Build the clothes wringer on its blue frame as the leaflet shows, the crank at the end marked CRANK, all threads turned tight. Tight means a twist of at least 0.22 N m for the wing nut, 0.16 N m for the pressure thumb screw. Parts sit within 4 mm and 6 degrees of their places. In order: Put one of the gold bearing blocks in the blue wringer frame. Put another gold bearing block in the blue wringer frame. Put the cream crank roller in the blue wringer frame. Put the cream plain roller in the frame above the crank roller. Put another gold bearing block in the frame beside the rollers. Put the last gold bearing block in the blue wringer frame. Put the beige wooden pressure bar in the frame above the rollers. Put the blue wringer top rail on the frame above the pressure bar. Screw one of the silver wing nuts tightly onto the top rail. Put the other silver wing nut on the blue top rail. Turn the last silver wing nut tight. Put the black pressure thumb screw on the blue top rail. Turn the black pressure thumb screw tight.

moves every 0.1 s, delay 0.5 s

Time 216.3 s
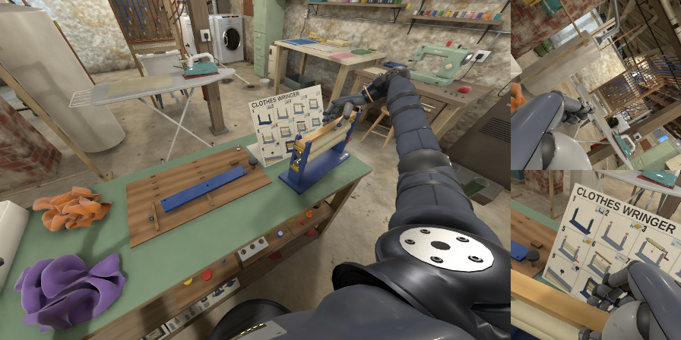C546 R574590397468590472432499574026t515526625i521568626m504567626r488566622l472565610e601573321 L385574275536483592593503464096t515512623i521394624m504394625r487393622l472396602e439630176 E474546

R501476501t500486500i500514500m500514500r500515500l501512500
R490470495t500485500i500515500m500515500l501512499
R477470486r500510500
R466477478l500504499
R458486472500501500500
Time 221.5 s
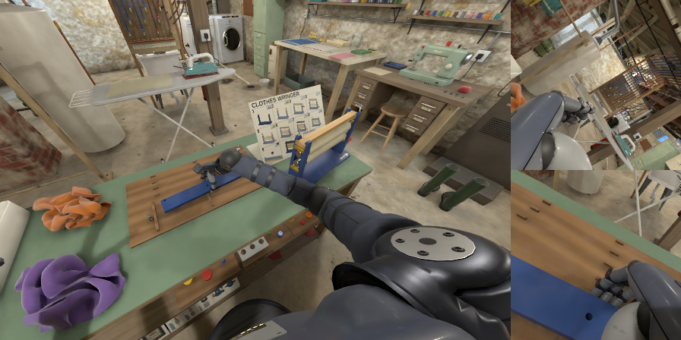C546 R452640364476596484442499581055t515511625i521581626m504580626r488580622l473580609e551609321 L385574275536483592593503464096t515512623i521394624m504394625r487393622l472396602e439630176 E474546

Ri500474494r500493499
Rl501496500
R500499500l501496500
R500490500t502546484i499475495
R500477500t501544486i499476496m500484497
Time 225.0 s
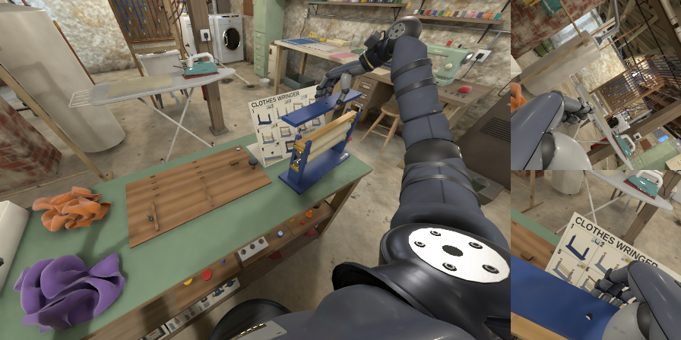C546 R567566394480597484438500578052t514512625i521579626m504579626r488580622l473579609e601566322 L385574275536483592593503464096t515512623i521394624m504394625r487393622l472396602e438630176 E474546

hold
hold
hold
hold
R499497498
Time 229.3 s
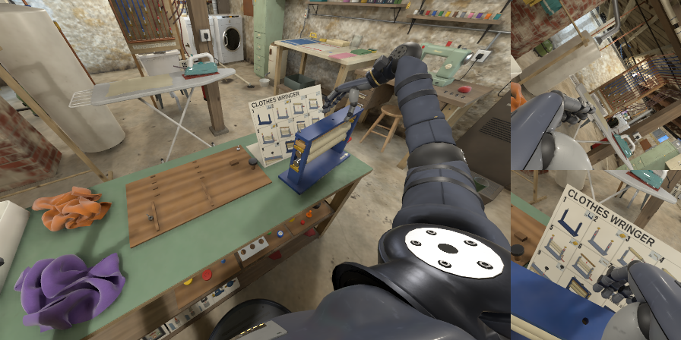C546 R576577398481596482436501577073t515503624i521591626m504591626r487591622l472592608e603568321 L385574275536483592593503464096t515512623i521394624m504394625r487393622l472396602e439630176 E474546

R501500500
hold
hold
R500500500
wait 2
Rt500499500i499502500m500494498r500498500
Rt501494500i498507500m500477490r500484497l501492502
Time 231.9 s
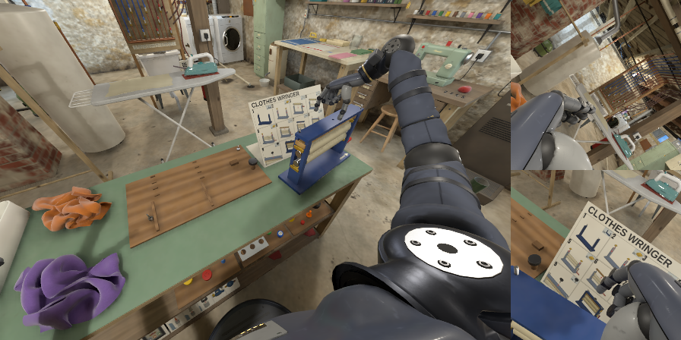C546 R561572391483597481426500568045t515505625i515588625m506543574r490540566l478539560e601570321 L385574275536483592593503464096t515512623i521394624m504394625r487393622l472396602e439630176 E474546

R452503476504485503500t500509500i500489500e486511506
R452508477505484503500t500510500i500494500e484513506
R452510477505484503500t500503499i500495499
R453513477506484503500t501518495i503481494m500500498r500500498l501500498
R454515477506483503500t500504499i500495499m500501500r499500500l501500500
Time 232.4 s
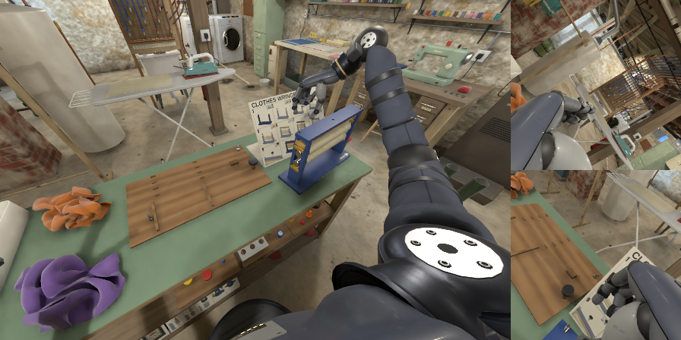C546 R535568378485597481412496547021t515521625i515570626m506543574r490540566l478539560e594573326 L385574275536483592593503464096t515512623i521394624m504394625r487393622l472396602e439630176 E474546

R455517478506483503500t502517495i503485495m500500498r500500498l500500498
R455519478507483503500t499494502i498510503m500500501r500500501l500500501
R455520478507484503500m500500501
R455520479507484503500i498511503
R455520479507484503500t500496501r500500501
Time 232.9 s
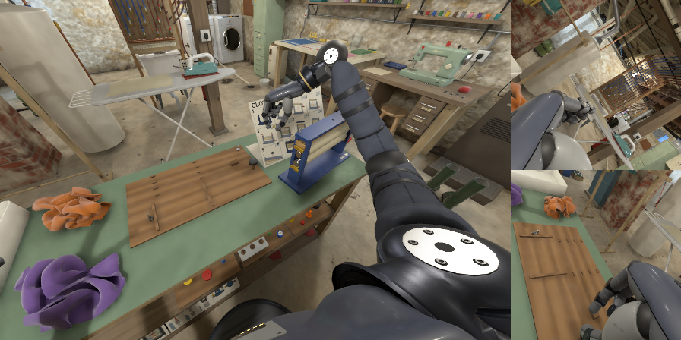C546 R509574366486598487402488517000t515537622i517552622m506543573r490540565l479539559e584581329 L385575275536483592593503464096t515512623i521394624m504394625r487393622l472396602e439630176 E474546

R455520479508484503500
R455520479508485503500
R455520480508486502500
R455520480508486502500
R455520480507486502500
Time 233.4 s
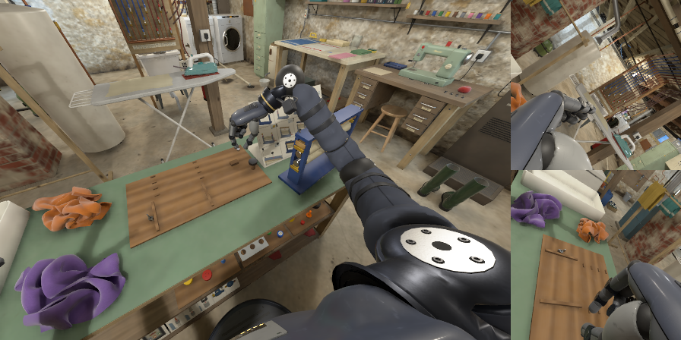C546 R485585354484599495403483484006t515531624i516562625m506544574r490540566l479539560e569589331 L385575275536483592593503464096t515512623i521394624m504394625r487393622l472396602e439630176 E474546

R454520481507487502500
R454519481508487502500
R454519481508488502500
R455520481508488502500
R455520482508488502500
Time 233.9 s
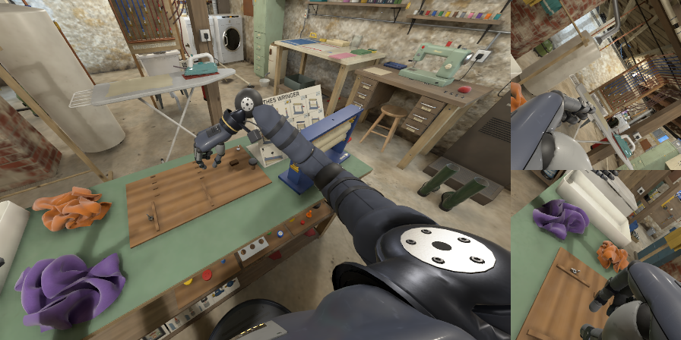C546 R460596344480598504412484456007t515531624i516562625m506544574r490540566l479539560e551595331 L385575275536483592593503464096t515512623i521394624m504394625r487393622l472396602e439630176 E474546

R455521483508489502500
R455523483508489501500
R456525483508489501500
R460528484507490501500
R466531486506492501500e474497488
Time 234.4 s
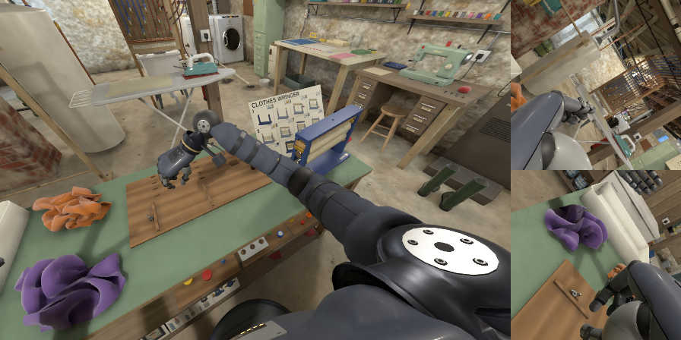C546 R435607334475596513425490435007t515531624i516563625m506544574r490540566l479539560e531596328 L385575275536483592593503464096t515512623i521394624m504394625r487393622l472396602e439630176 E474546

R477528491504495501500e485495495
R488523496503497501500e494495500
R496514499
hold
hold
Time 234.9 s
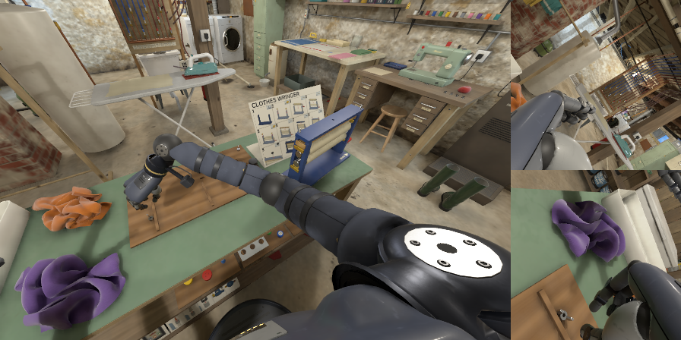C546 R412622325471593521439499421007t515531624i516563625m506544574r490540566l479539560e513594321 L385575275536483592593503464096t515512623i521394624m504394625r487393622l472396602e439630176 E474546

hold
R501509500499499500500e502499502
R501519500e503500502
R501521500e502503500
R501517500t500504500i500496500
R501515500
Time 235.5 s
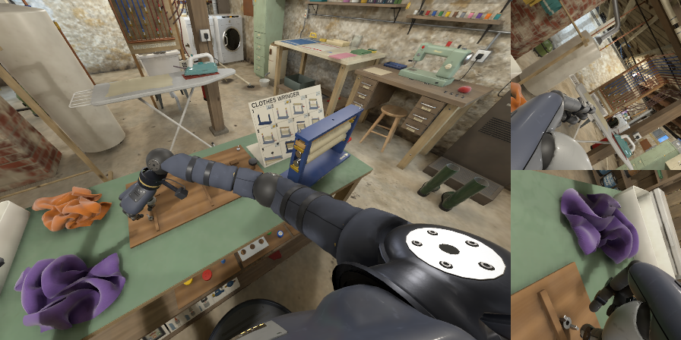C546 R409628324470593522441500419007t515531624i516563625m506544574r490540566l479539560e511593321 L385574275536483592593503464096t515512623i521394624m504394625r487393622l472396602e439630176 E474546

R501514500t500504500i500495500e500503498
R500509499500499500500t500504500i501495500e500499500
R500503500i501495500
Rt500499500i501495500
Ri501495500
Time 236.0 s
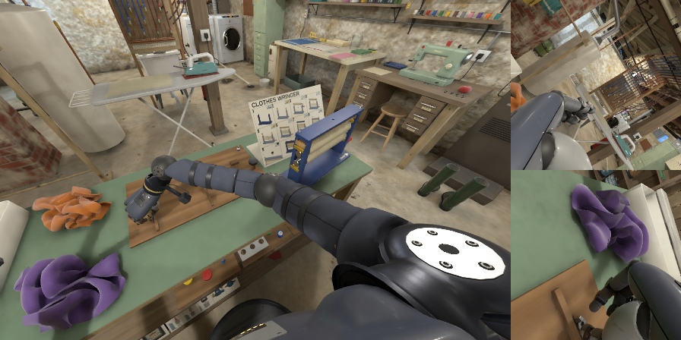C546 R409636324469593521442500418005t515532624i516561625m506544574r490540566l479539560e512595321 L385574275536483592593503464096t515512623i521394624m504394625r487393622l472396602e439630176 E474546

Rt500504499i500497499
Rt501509498i501494497m500500497r500500498l500500498
Ri501495497r500500497
R500499500i501497498m500500497l501500497
R500490500500501500500t501510497i500497498m500500497r500500497
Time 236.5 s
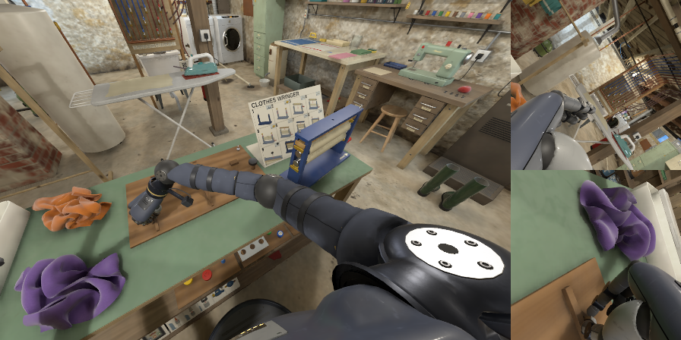C546 R409639324469593521443500418000t515535624i517554626m506544574r490540566l479539560e512595321 L385574275536483592593503464096t515512623i521394624m504394625r487393622l472396602e439630176 E474546

R500482501500503500500t501511496i500496497m500500497r500500497l501501498
R503483502500508500500t501516496i501491496m500500497l500500498
R506490503500514500500t502514497i502489496m500500497r500500497l500500498
R507496504500517500500
R506499505500518500500t502510498i502487496m500500497r500501497l500501498
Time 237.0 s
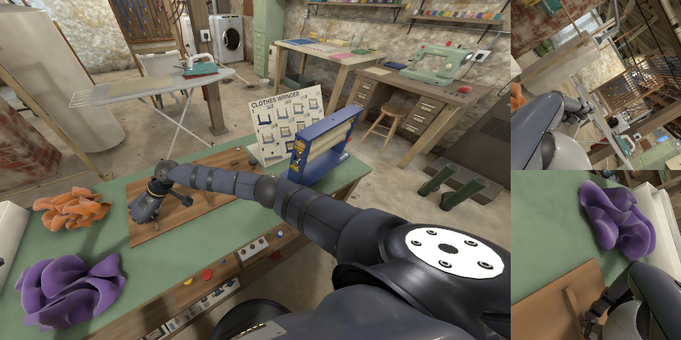C546 R409639324469593521443500418000t515535625i517550625m506544571r490540563l479539557e512594321 L385574275536483592593503464096t515512623i521394624m504394625r487393622l472396602e439630176 E474546

R506499504500519500500
R507499504500519501500t502511497m500500497r500501498l500501498
R507500504500519500500
R507500504500519500500t503513496m500501498r499501498l500501498
R506500504500519500500
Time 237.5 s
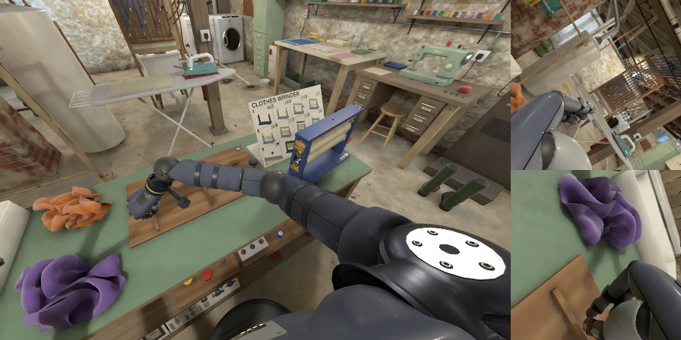C546 R412633326475593527426500433000t514538625i517552626m506544567r490540560l479540554e518594324 L385574275536483592593503464096t515512623i521394624m504394625r487393622l472396602e439630176 E474546

R506500505500519500500
R506500505500519500500r500502499
R507500505500519500500
R507500504500519500500
R506499505501519500500
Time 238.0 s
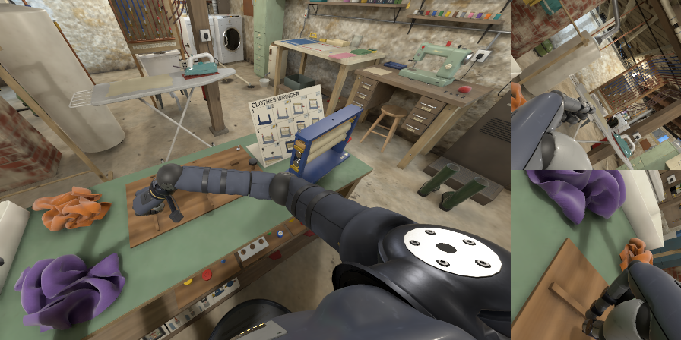C546 R416633328486593534407499463000t514537625i517551625m506545563r490541557l478541552e523598324 L385574275536483592593503464096t515512623i521394624m504394625r487393622l472396602e439630176 E474546

R506499505501519500500
R506501505500518500500e495502496
R505507504500515499500
R504513503500512499500
R503515501
